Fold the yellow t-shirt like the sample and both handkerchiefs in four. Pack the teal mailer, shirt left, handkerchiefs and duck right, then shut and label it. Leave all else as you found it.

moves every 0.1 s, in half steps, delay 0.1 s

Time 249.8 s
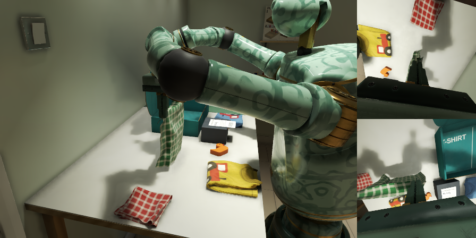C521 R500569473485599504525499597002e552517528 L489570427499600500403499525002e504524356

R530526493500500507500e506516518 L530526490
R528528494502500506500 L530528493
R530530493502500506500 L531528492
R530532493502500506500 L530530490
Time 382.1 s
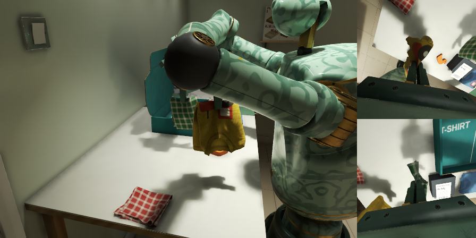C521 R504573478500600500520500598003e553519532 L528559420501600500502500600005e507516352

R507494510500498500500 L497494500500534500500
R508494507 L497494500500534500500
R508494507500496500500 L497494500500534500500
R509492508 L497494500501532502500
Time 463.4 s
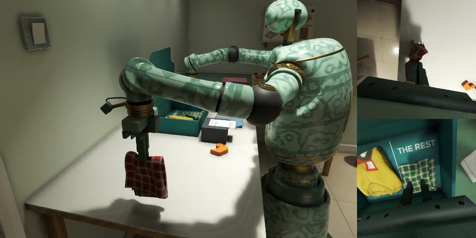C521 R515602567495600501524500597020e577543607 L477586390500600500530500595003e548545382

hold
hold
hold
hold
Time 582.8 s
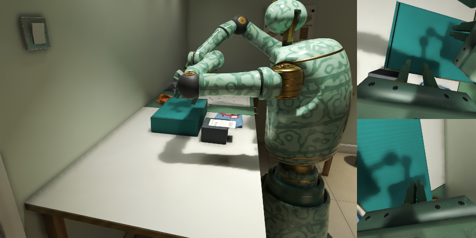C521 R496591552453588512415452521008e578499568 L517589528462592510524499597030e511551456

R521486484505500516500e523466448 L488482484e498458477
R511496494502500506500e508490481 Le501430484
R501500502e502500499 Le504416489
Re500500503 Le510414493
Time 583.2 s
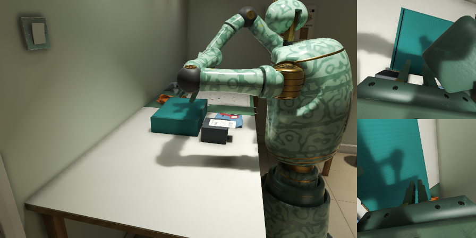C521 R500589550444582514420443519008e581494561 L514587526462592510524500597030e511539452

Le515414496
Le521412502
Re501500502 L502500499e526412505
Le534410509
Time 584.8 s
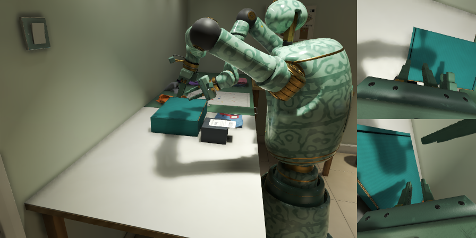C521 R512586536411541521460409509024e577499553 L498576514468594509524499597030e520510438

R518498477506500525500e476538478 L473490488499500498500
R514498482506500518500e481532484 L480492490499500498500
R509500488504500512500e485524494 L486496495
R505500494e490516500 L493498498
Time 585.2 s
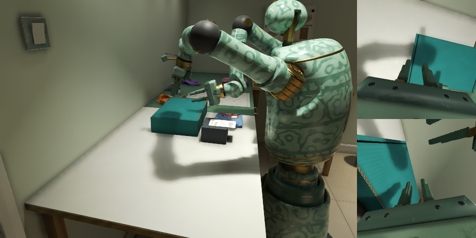C521 R516586531406526522475403506024e573506550 L492575512470595508524499597030e520511437

Re496508501 L499500498
hold
R503500500501500502500
L500498500
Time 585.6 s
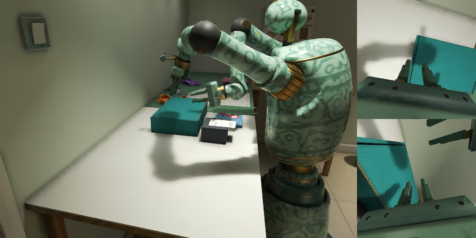C521 R516586531406525523476403506024e572507550 L492575512470595508524499597030e520511437

hold
R500498500 B498500500
B490501500
B478503500
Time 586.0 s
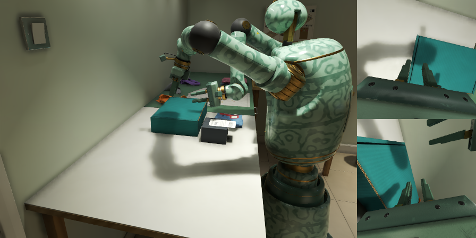C521 R516586531406524523476403505024e574507549 L492575512470595508524499597030e521511436

L508496497500500500500 B465504501
B453505501
B444507501
B439508501
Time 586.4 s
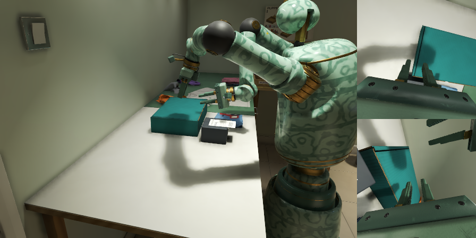C521 R530586522406524522476403505024e589507539 L506575503470595508524499597030e537511426

B437507501
L500498500 B438507501
B441507501
B448506501
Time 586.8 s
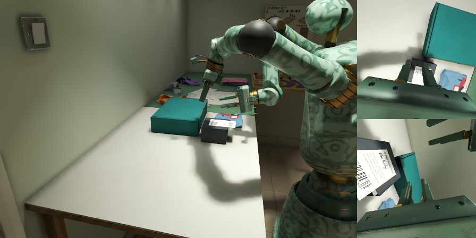C521 R553586508405524522477403505024e612507525 L529574489470595508524499597030e560511412

B459505501
B471504501
B484502501
hold
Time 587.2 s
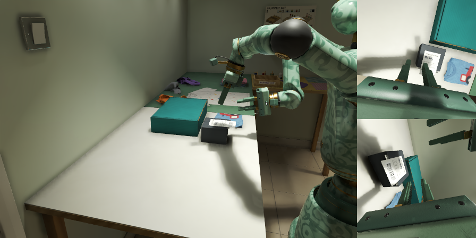C521 R567586499405524522477403505024e623507518 L543574480470595508523499597030e571511405

hold
hold
hold
hold
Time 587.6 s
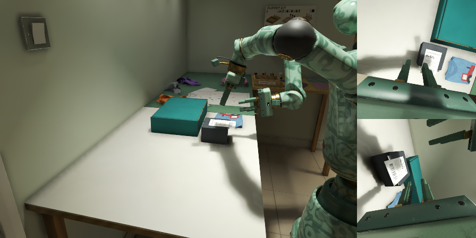C521 R567586499405524522476403505024e623507518 L543575480470595508523499597030e571511405

R502506496501500502500e491514504
R501514492501500504500e482530509
R500526487502500509500e469556516
R501538482503500510500e462580519
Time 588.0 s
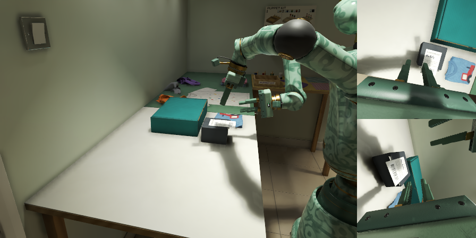C521 R567588498405522522479402505024e619513520 L543575480470595508523499597030e571511405

R502546479504500512500e461596522
R502548479502500513500e468600514
R501550482501500512500e477596510
R501548482502500509500e485586506
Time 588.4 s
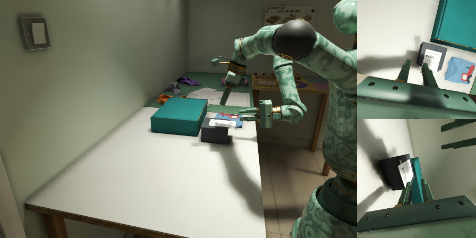C521 R567598494404513524487401503024e612533523 L543575480470595508523499597030e571511405

R500536487503498508500e492566506
R501524492e496544508
R502510496
R502504499
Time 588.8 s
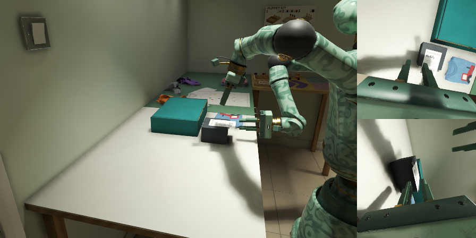C521 R566604492403509524491400502024e611543525 L543575480470595508523499597030e571511405

hold
hold
R498498501500500503500e499506506
R491498502500500503496e500512513
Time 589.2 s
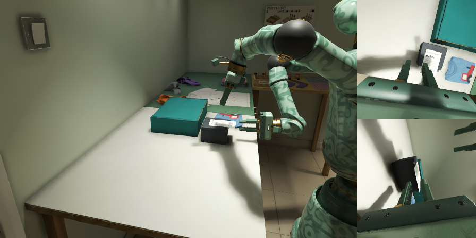C521 R566605492403509523492400502024e611544525 L543575480470595508523499597030e571511405

R484500505501500504500e499514516
R478500507501500504495e500514513
R475500506501500504500e499516516
R472498506501500504500e500518520
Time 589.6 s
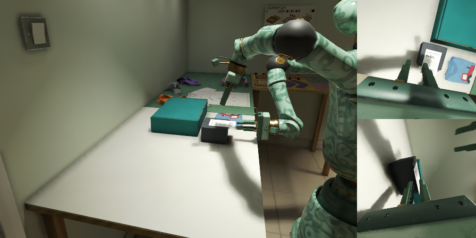C521 R562605493403506524495400501016e611547528 L543575480470595508523499597030e571511405

R479500506e500516517
R487500502e501512512
R494498502501500502500
hold
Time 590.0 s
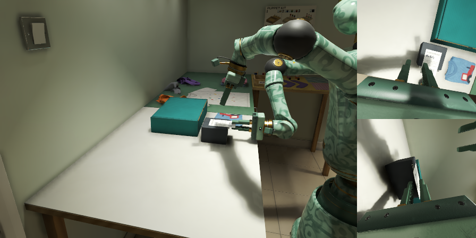C521 R558605494403504524496400501016e611550531 L543575480470595508523499597030e571511405

hold
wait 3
R503500498
hold
hold
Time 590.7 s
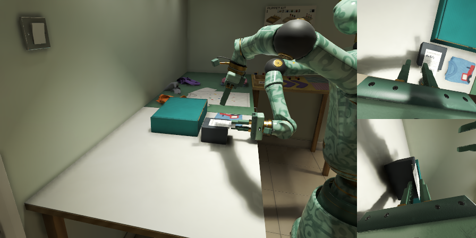C521 R558605494403503524497400501016e611550531 L543575480470595508523499597030e571511405

hold
R500498500499500498484
R498498501e500504510
Re501508512
hold
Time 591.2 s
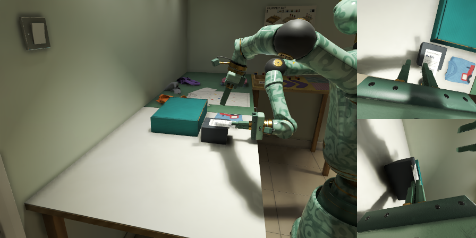C521 R558604494403504524497400502000e611551532 L543574480470595508523499597030e571511405

hold
hold
R500502500
R503502500e500506507
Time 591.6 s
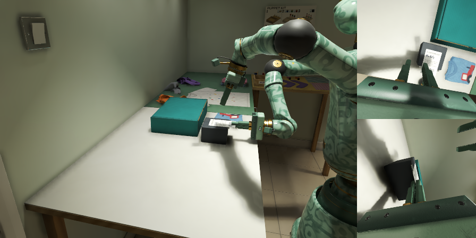C521 R558604494403503524497400502000e611551532 L543575480470595508523499597030e571511405

R504500499e501512514
R509500498e502514516
R510498497502498499500e502514516
R512496496e502514516
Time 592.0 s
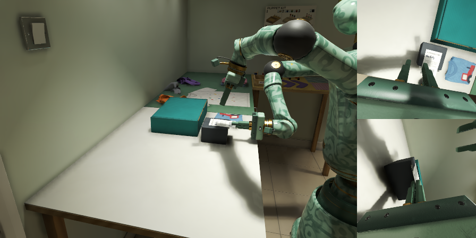C521 R559604494403503524497400501000e612554535 L543575480470595508523499597030e571511405

R512494496e504514515
R510492497e504512515
R510490497e502512513
R510492497e503512510
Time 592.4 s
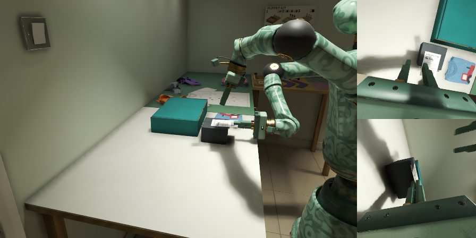C521 R561603493403504523496400501000e612557538 L543575480470595508523499597030e571511405

R509490498e504510512
R509490498e504510512
R508490497e503510510
R506490498e503508510
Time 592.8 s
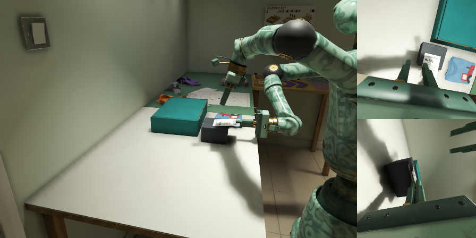C521 R563601493403504523496400501000e613559541 L543575480470595508523499597030e571511405

R506488498e503508510
R506490498
hold
hold
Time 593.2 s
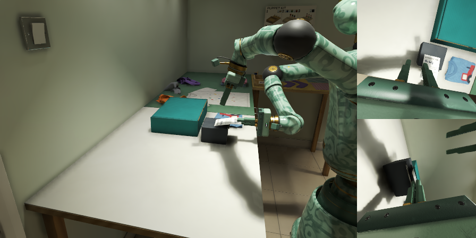C521 R564599493403504524497400501000e613560542 L543575480470595508523499597030e571511405

hold
R503494500
R503488500
R504478502
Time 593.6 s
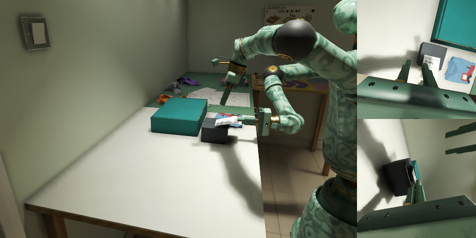C521 R564598493403504523497400501000e613559543 L543575480470595508523499597030e571511405

R505472504500500503500
R506468508501500504500
R506466511
R504468519501502502500e503480520
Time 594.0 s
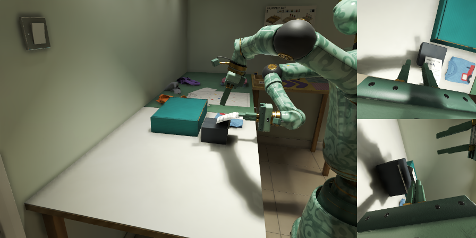C521 R565592494403502523498400501000e614557546 L543575480470595508523499597030e571511405

R506472528501502502500
R505474536
R504478542
R502482543500500503500
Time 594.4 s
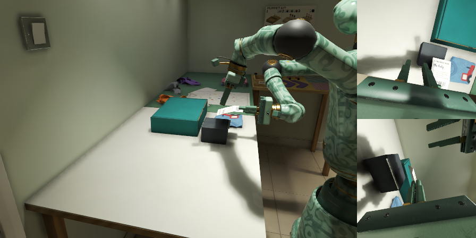C521 R566587502403501524499400500000e615552553 L543575480470595508523499597030e571511405

R502488539e509472528
R500492530
R500496520
hold
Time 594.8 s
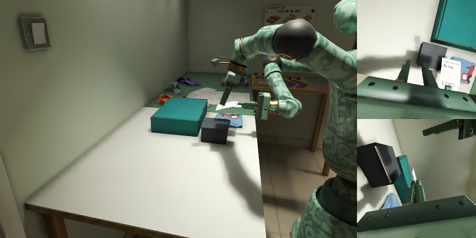C521 R566585508403500523500400500000e617548558 L543575480470595508523499597030e571511405

hold
hold
hold
hold
B503499500
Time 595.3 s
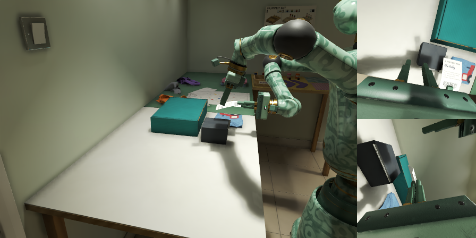C521 R566585508403500524500400500000e617548558 L543575480470595508523499597030e571511405

B506499500
B508499500
B510498500
B513497500
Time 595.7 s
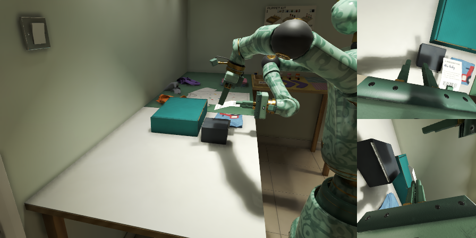C521 R563585510403500524500400500000e614548560 L540575481470595508523499597030e569511407

R501498502 B515497500
B516497500
B518497500
B520496500
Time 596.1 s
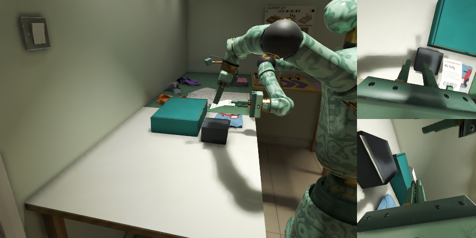C521 R558585514403500524500400500000e609547564 L535575485470595508523499597030e563511411

B521496499
B522496499
B523496500
B524495500
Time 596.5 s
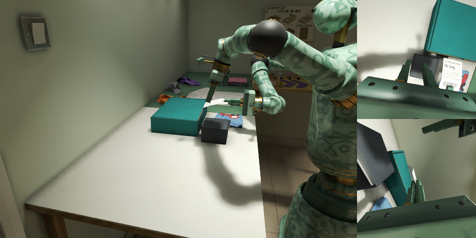C521 R551585519403500524500400500000e601547569 L528575490470595508523499597030e555511416

B524495500
B524496500
B523496500
B523495500
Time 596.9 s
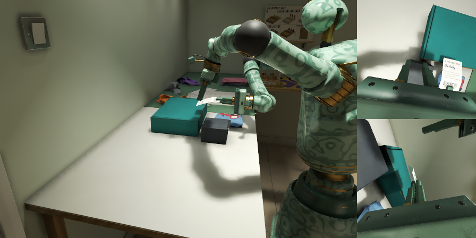C521 R542585525403500524500400500000e593547575 L519575496470595508523499597030e547511422

B523495500
B522496499
B521496499
B519497500
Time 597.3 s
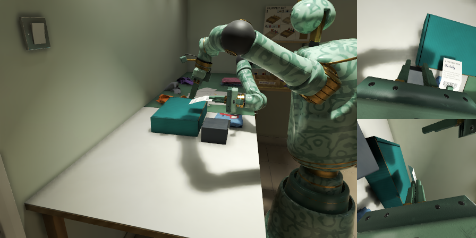C521 R534585531403500524500400500000e585547581 L511575502470595508523499597030e539511428

B518497500
B516497500
B514497500
B512498500
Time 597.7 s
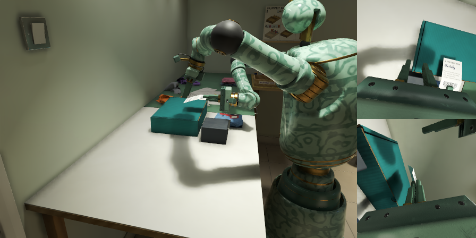C521 R528585535403500524500400500000e579547585 L505575507470595508523499597030e533511432

B510498500
B507498500
B505499500
hold
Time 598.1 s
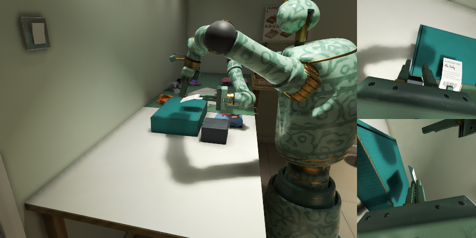C521 R525585537403500524500400500000e577547587 L502575509470595508523499597030e530511434

hold
hold
hold
hold
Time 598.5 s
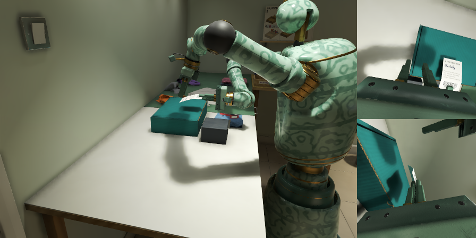C521 R525585537403500524500400500000e577547587 L502575509470595508523499597030e530511434

hold
R498500501 L500498503
R498500504 L499498508
R493502508499500498500 L496500515499500498500
R491502512499500496500 L494500522
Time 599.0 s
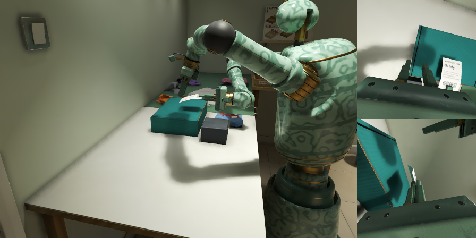C521 R524585538403500524500400501000e577547587 L502575510470595508523499597030e530511436

R486504515 L493502530500500497500
R485506516499498496500 L490502537500498497500
R483508520498498494500 L488504544499498496500
R483508520500498493500e503466500 L488506547
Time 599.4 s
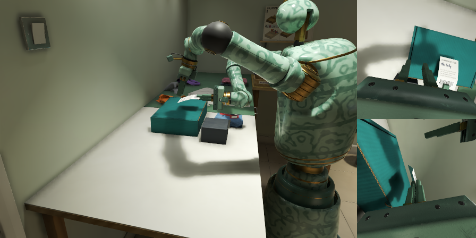C521 R521586541403503523497400501000e577542588 L500575517472596507523500597030e529512444

R483508518500498493500e502470496 L489510548499500496500
R485508514500498493500 L489510548499500496500
R487510512498500494500 L489510548
R488510511498500494500e504498509 L490512550500498497500
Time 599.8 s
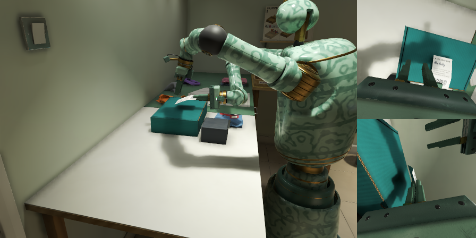C521 R517589545403508522492400501000e578537588 L497577527476597506522500597030e528515456

R492510509498500494500e505506514 L489516551499498496500
R493510508498498494500e506508515 L488520554499500496500
R492510506499498496500e505510514 L489524556499502496500
R494510505499498496500e505512514 L491526554499500496500
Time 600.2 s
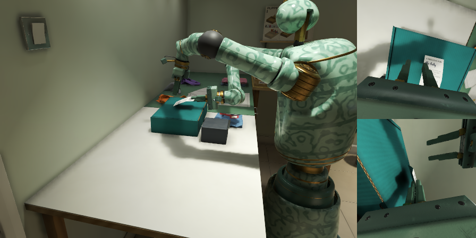C521 R515591547403512521488401503000e579538591 L494582540480598504522500598030e529521469

R495512504499500496500e504512512 L493528550500500497500
R497512502499500496500e503512508 L493528548500500497500
R500508500e502508506 L495526536500500497500
R502508499500498497500 L499524526
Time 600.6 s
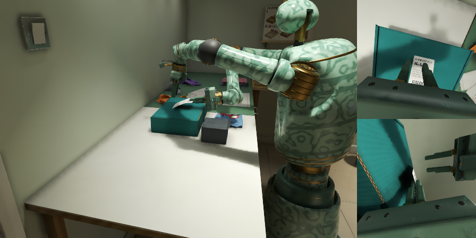C521 R514594547403515521485401503000e580541592 L493588549483599504522500598030e531529481

R502510499 L500522520
R500508497499500498500e502516506 L500520517
R502508499e505524514 L501518514
R501506502e506520511 L500516510
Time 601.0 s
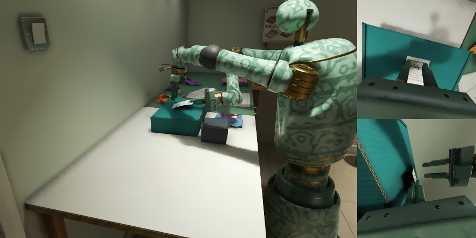C521 R514596547404517520484401504000e580544594 L493592553483599504522500598030e533533486

R500504500e503512508 L500512507
R500502497500500500500e500504500 L501508502
R502502499e500502500 L502506499
L500502500
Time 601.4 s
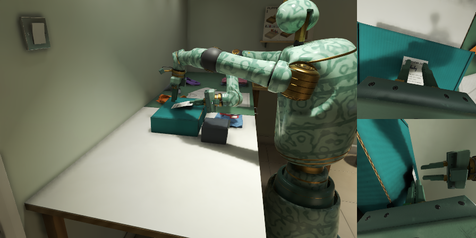C521 R514597547404517520483401504000e580545594 L493595554483598504522500598030e533534487

hold
R500500500
hold
hold
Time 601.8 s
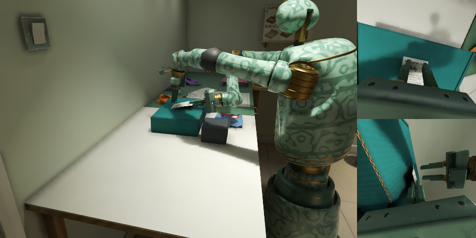C521 R514597547404517521483401504000e580546594 L493595554483598504522500598030e533534487

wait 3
L502498499
hold
hold
R502498499502500499500 L505510496
L509522496
L509526496
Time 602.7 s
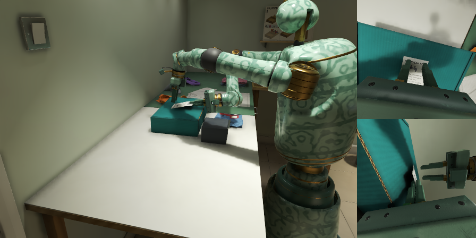C521 R514597547404517521483402503000e580545594 L493597554483598504522500598030e533535486

R500500500 L506520498
R498500501 L502514499
L502508499
hold
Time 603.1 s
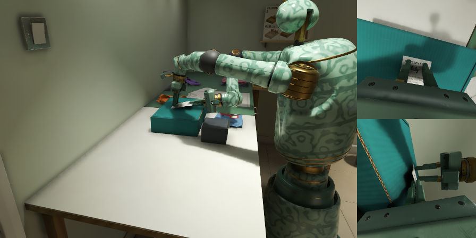C521 R513597547404517521483402503000e580545594 L494601553483598504522500598030e532537486

L502500499
hold
hold
L501500502
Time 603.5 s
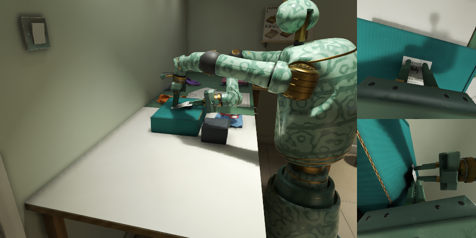C521 R513597547404517521483402503000e580545594 L494601553483598504522500598030e532537485

L501504502499500498500
L502506499
L502506499
L502506499
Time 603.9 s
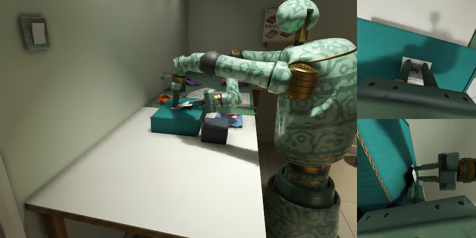C521 R513597547404517521483402503000e580545594 L494602554484599504522500598030e532537486

hold
hold
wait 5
R500498500500500500514
R502498499498500501513
